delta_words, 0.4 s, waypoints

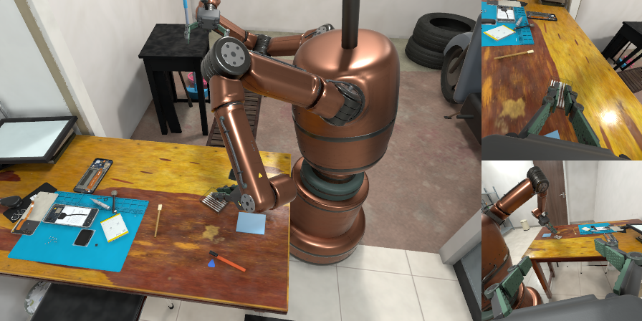R -139 551 1176, -1 27 -96, -99 -13 -3, 138. L -67 777 594, -61 65 46, 61 0 80, 13. Camera 842, 0 72 69, 100 0 0

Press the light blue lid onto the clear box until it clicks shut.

R right 0 L right 21 up 4 near 20 tipnear 1 ccw 6 tipright 1 open 40
